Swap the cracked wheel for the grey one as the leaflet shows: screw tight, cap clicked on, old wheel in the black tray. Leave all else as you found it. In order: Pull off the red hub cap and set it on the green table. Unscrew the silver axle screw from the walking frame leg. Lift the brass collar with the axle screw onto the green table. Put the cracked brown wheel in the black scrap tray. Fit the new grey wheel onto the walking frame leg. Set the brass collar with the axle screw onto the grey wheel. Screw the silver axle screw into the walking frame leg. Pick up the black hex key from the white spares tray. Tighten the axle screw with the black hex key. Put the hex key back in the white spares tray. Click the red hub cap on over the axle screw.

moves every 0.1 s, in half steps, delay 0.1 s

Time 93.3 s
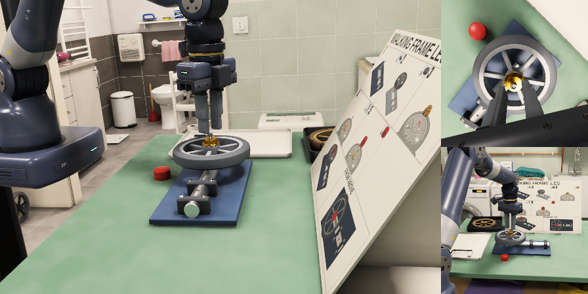C517 R495553445499600501567500574024e429458482

R496514501
R496510501499502499500
hold
hold
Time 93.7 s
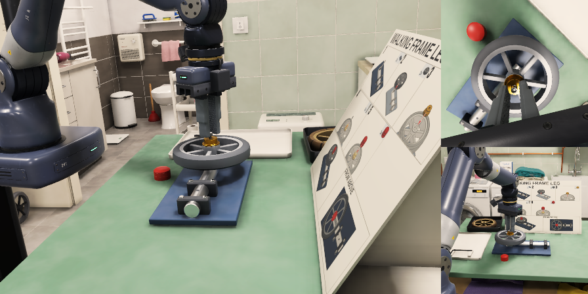C517 R495555445500600500568500573017e429458482

hold
R497498500501500499483
hold
R497498500500500500500
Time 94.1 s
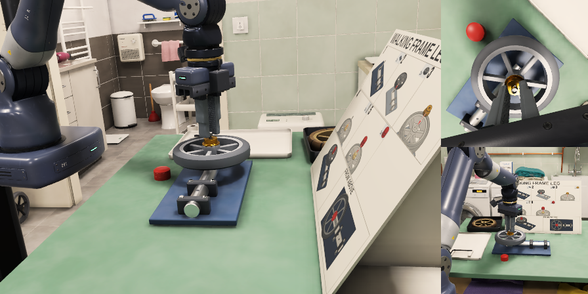C517 R495555445501600500568500573017e429458482

hold
hold
hold
hold
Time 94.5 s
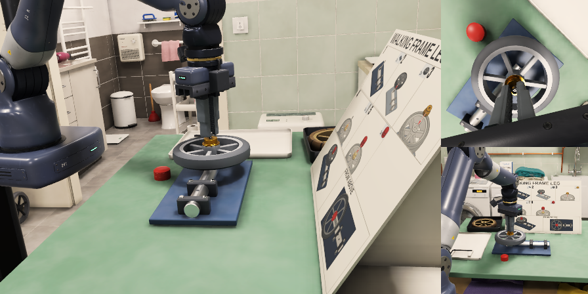C517 R495555445500600500568500573009e429458482

hold
R499500499500510500500
R499500499500526500500
R499500499499552501500
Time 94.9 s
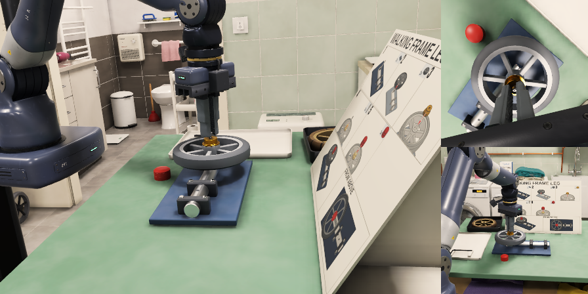C517 R495555446500600500575500567009e429458482

R499500499499582501500
R499500499499600501500
R499500499497606500500
R499500499497606500500
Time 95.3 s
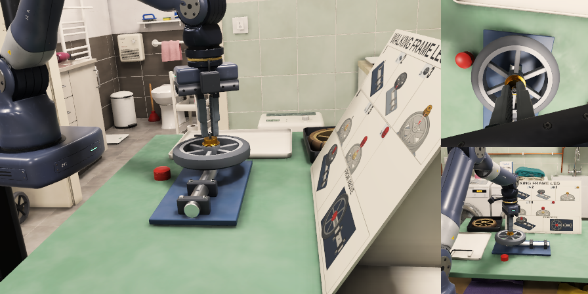C517 R495555446500600500600500503009e429458482

R499500499499606501500
R497500500499606501500
R497500500499606501500
R497500500499608501500
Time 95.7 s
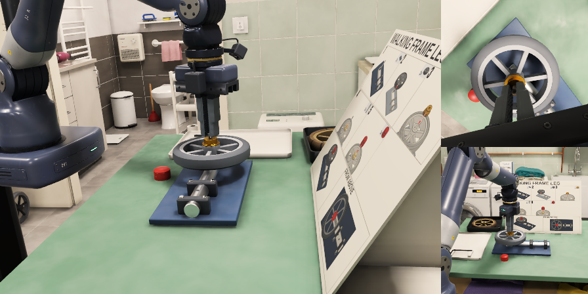C517 R495555446501600500572499431009e429458482

R497500500499608501500
R497500500499606501500
R497500500499606501500
R497500500499606501500
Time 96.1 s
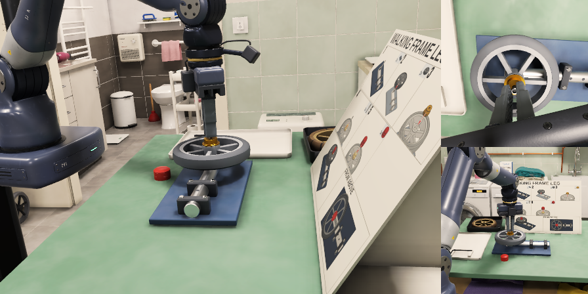C517 R495555445501600500499500400009e429458482

R496500501499606501500
R496500501499606501500
R496500501500606500500
R496500501500606500500
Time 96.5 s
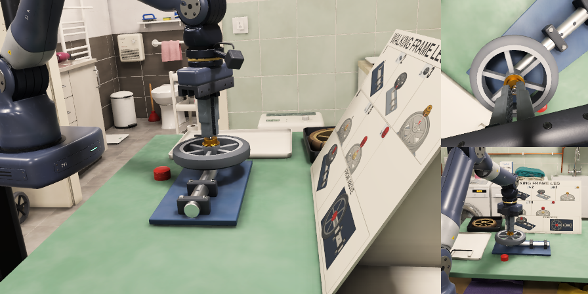C517 R495555445501600500427500431009e429458482

R496500501499606501500
R497500503499606501500
R497500503499606501500
R497500503500608500500
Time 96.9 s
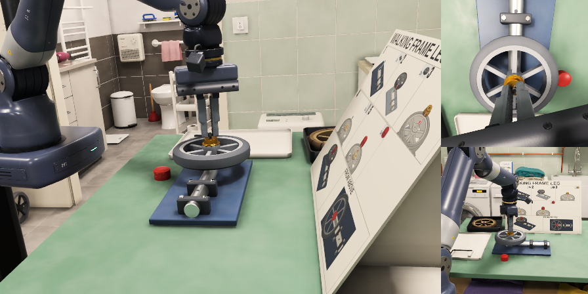C517 R495555445500600499400500504009e429458482

R499500501500606500500
R499500501500606500500
R499500501499608501500
R499500501499608501500
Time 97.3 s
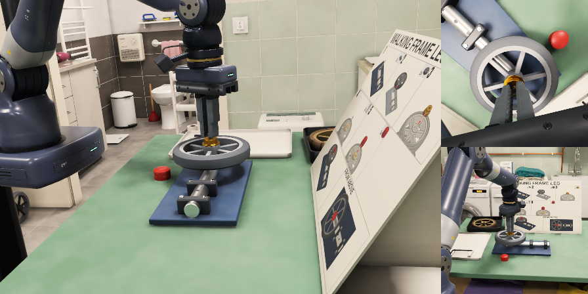C517 R495555445500600500434500575009e429458482

R499500501499606501500
R499500501500606500500
R499500501499606501500
R499500501497582500500
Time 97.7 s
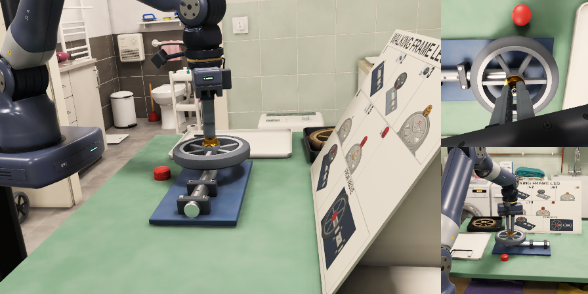C517 R495556445500600500508500600009e429458482

R500500500499540499500
hold
hold
R500500500500482500510
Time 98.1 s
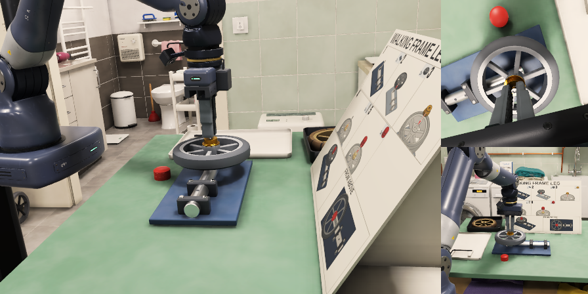C517 R495556445500600500526500597009e429458482

R500500500500460500508
R499498501501432499500
R497498500501408499500
R497498500501396499500
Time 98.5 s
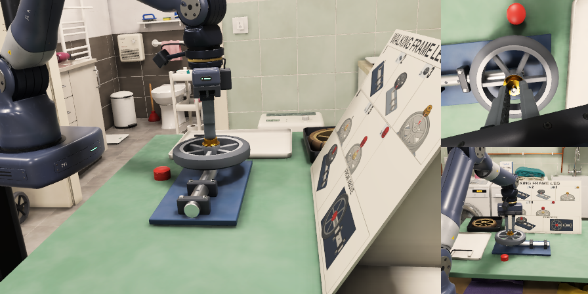C517 R495556445500600500478500598017e429458482

R497498500501392499500
R497498500501394499500
R499498499501394499500
R500500500501392499500
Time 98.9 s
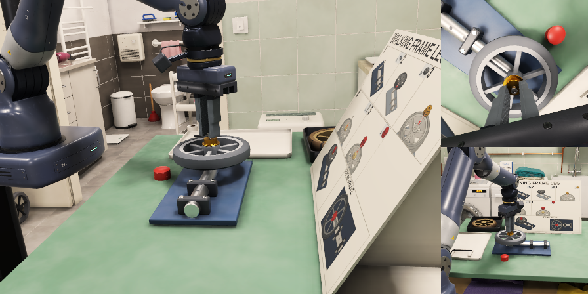C517 R495555445501600500414500552017e429458482

R499500501501392499500
R497498500500394500500
R497498500500394500500
R499498501501394499500
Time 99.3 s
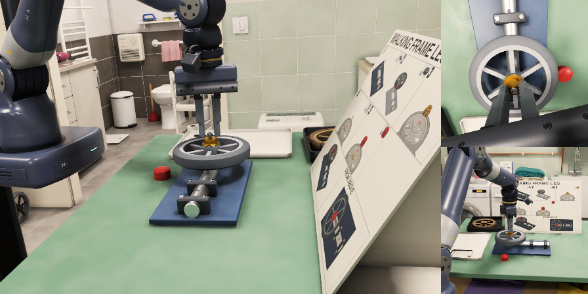C517 R495556445500600499403500474017e429458482

R499498501503394500500
R497498500503394500500
R497500500501392499500
R497500500501394499500
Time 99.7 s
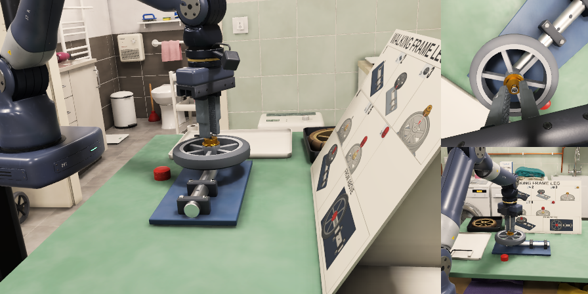C517 R495556445500600500452500412017e429458482

R500498500501394499500
R500498500501394499500
R497498500501392499500
R497500500501394499500
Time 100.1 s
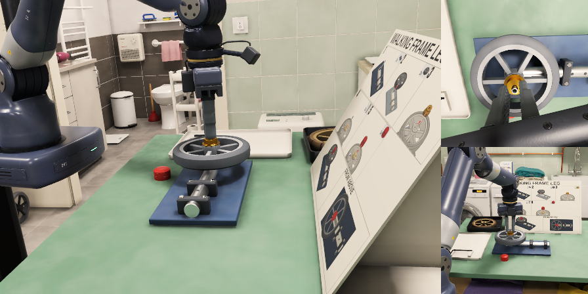C517 R495556445500600500530500405017e429458482

R497500500501394499500
R497498500500394500500
R497498500500394500500
R499498501501394499500
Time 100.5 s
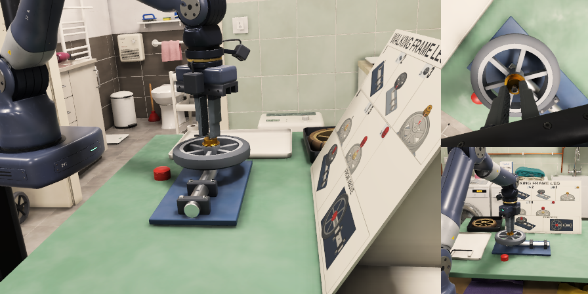C517 R495556445500600500590500456017e429458482

R499500501501394499500
R500498500501394499500
R500498500501394499500
R497498500501392499500
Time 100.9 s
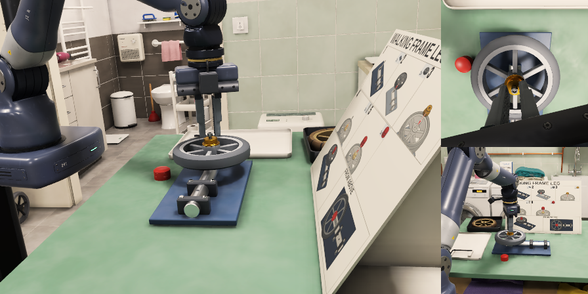C517 R495556445500600500594500534017e429458482

R497500500501404499483
R497498500501456499500
R497498500500516500500
R497498500500564500500
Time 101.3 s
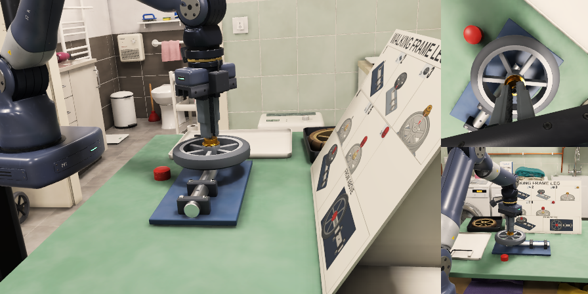C517 R495556445500600500578500563008e429458482

R497498500499594501500
R497498500499604501500
R497498500499606501500
R497498500499606501500
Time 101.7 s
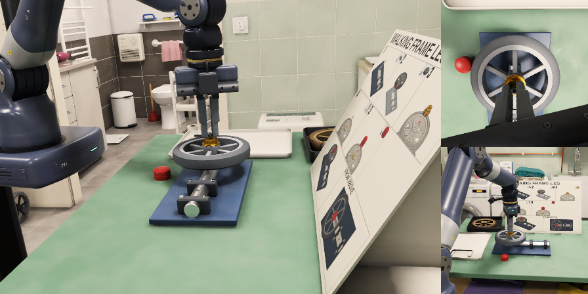C517 R495556445500600500600500494008e429458481

R497498500499606501500
R497498500499606501500
R497498500499608501500
R497498500499606501500
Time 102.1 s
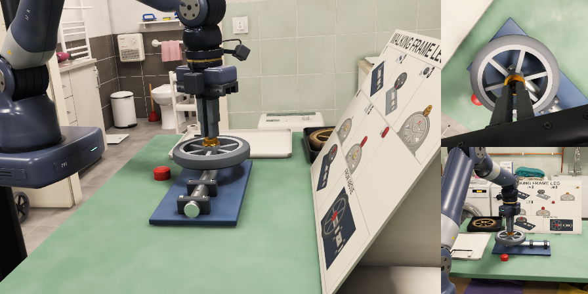C517 R495556445501600500565500424008e429458482

R497498500499606501500
R497498500499606501500
R497498500499606501500
R497498500499606501500
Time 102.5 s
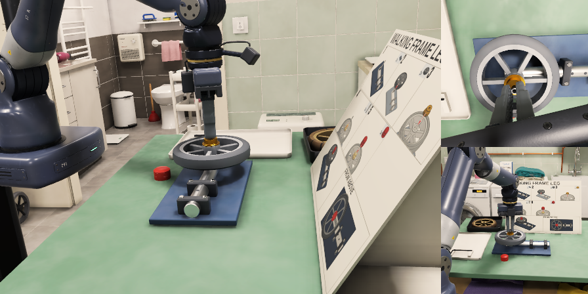C517 R495556445501600500489500401008e429458482

R497498500499606501500
R497498500499606501500
R497498500499606501500
R497498500499608501500
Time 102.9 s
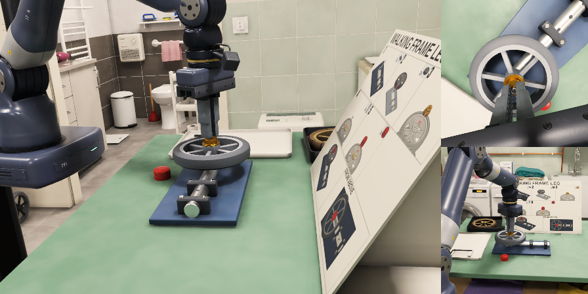C517 R495556445500600500421500438008e429458482

R497498500499608501500
R497498500499606501500
R499498501499606501500
R499498501499608501500
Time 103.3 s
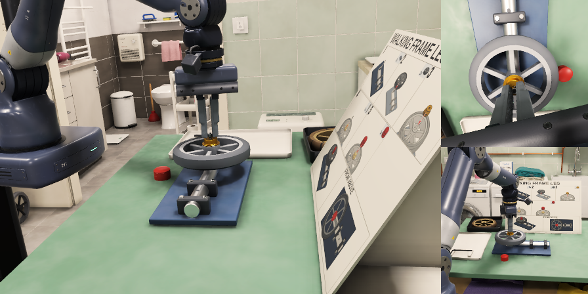C517 R495556445500600500401500514008e429458481

R499498501499608501500
R499498501497606500500
R499498501497606500500
R499498501499606501500
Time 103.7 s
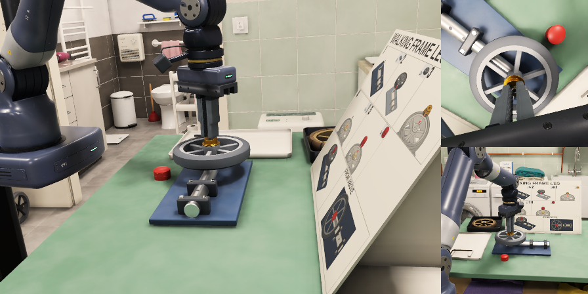C517 R495556445500600500442500581008e429458482

R499498501499608501500
R499498501499606501500
R499498501499598499500
R497498500499562499500
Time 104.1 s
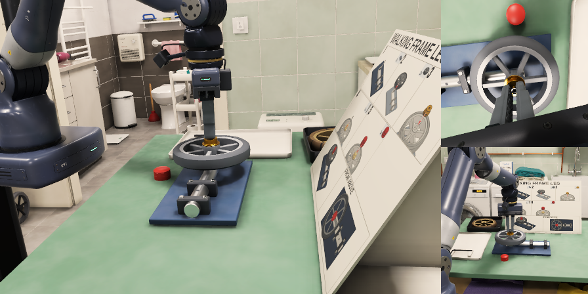C517 R495556445500600500516500599008e429458482

R497498500500522500500
hold
hold
R499498501500482500510
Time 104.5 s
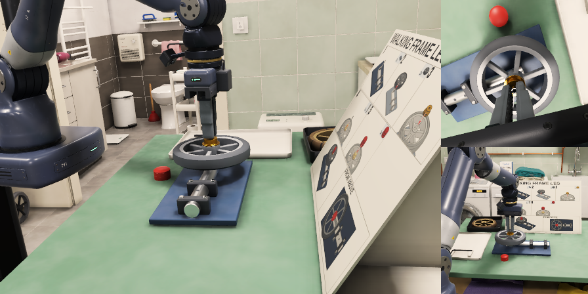C517 R495556445500600500526500597008e429458482

R499498501500460500509
R499498501500432500500
R497498500501408499500
R497498500501396499500
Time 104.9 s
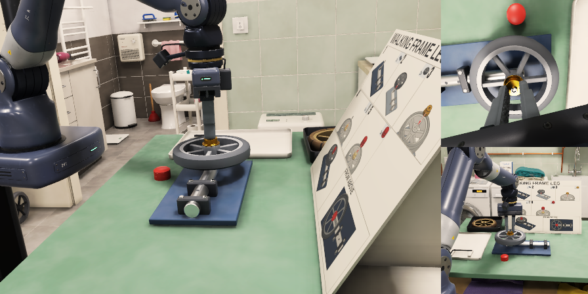C517 R495556446500600500478500598017e429458482

R497500500501394499500
R500500500501392499500
R499498499501392499500
R497498500501392499500
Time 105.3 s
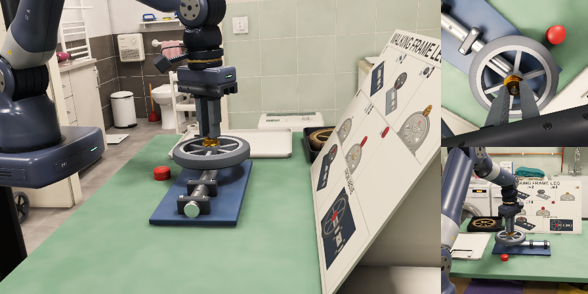C517 R495556445500600500414501552017e429458482

R497498500501394499500
R499498501501394499500
R499498501501394499500
R499500501500394500500
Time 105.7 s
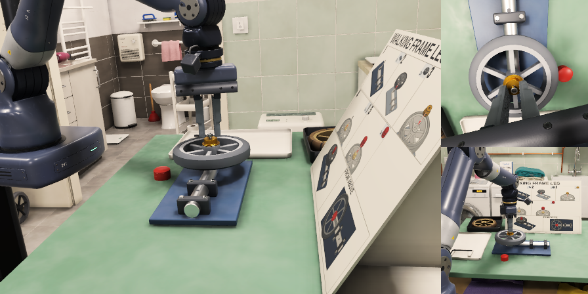C517 R495556446501600500403501474017e429458482

R499500499500394500500
R499498499503392500500
R497498500503394500500
R497500500501394499500
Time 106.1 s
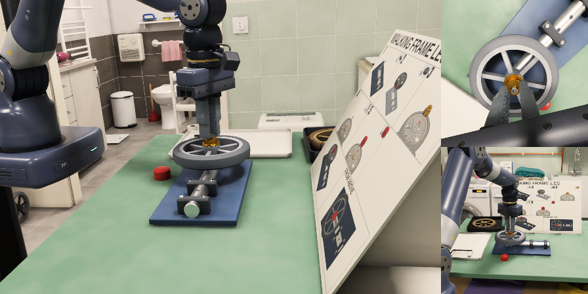C517 R495556445500600500452500412017e429458481

R499498501501394499500
R499498501501394499500
R499498501501392499500
R497500500501394499500
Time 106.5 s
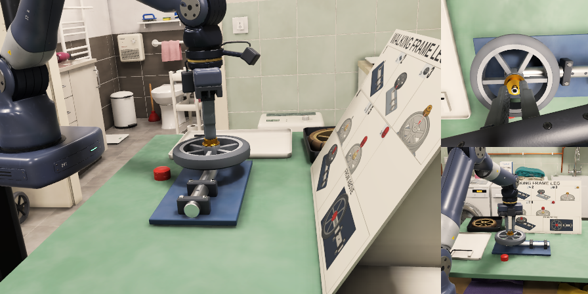C517 R495556446500600500530500405017e429458481

R497498500501394499500
R497498500501392499500
R499498499501394499500
R499500499501394499500
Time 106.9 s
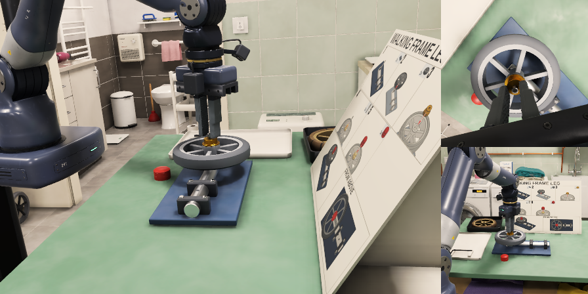C517 R495556445500600500589500455017e429458481

R499500501501392499500
R499498501500392497500
R497498500500394497500
R497498500501394499500
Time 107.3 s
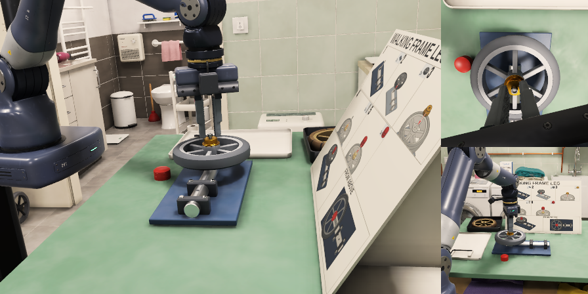C517 R495556445500600500594500533017e429458482

R499498501500402500482
R499498501500456500500
R497500500500516500500
R499500499500564500500
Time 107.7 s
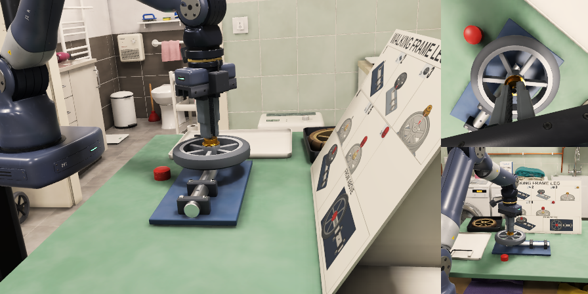C517 R495556445500600500577500563009e429458482

R499500499500594500500
R497500500499606501500
R497500500499608501500
R497500500499606501500
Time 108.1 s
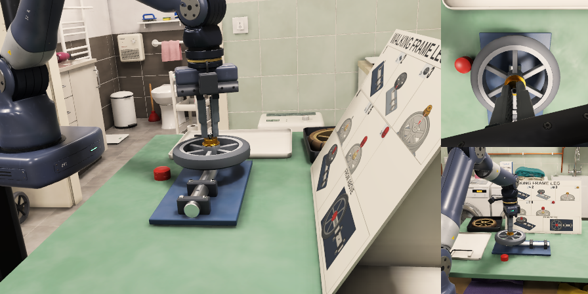C517 R495556445500600500600500493009e429458482

R497500500499606501500
R497500500499608501500
R497500500499606501500
R497500500499606501500
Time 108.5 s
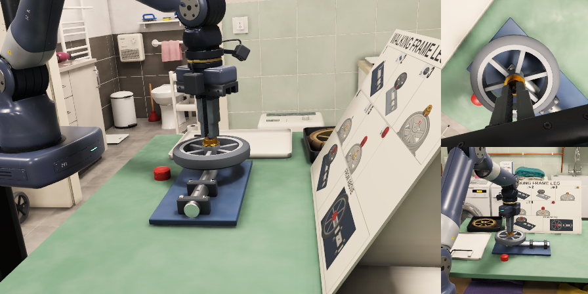C517 R495556445501600500564500423009e429458482

R497500500499606501500
R497500500499606501500
R497500500499606501500
R497500500499606501500
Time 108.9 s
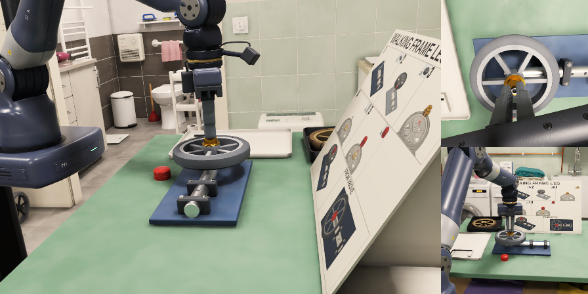C517 R495556445501600500490500400009e429458482

R497500500499608501500
R497500500499606501500
R496500501499606501500
R496500501500608500500
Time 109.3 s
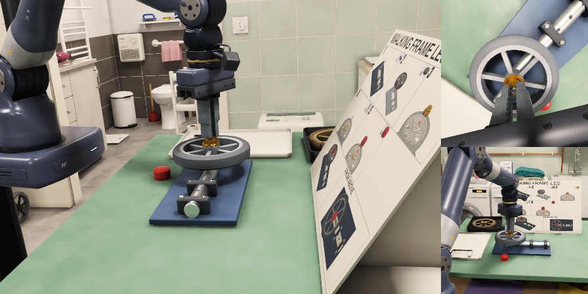C517 R495556445500600500421500439009e429458482

R497500500500606500500
R499500501499606501500
R499500501499606501500
R499500501499606501500
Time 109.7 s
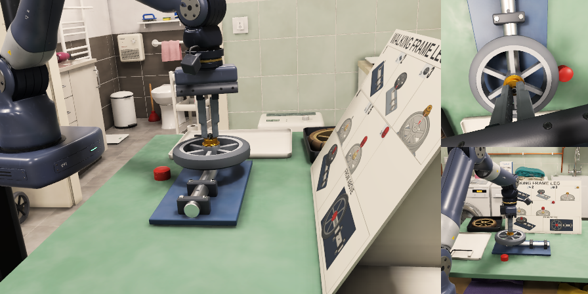C517 R495556445500600500401500514009e429458482

R499500501499606501500
R499500501499606501500
R499500501500606500500
R499500501499608499500
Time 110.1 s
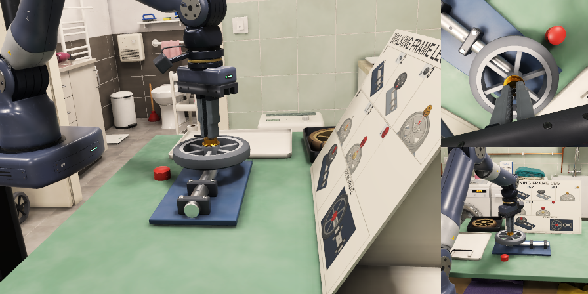C517 R495556445500600500442500581009e429458481

R499500501497606500500
R499500501499606501500
R499500501499600501500
R499498501500562500500
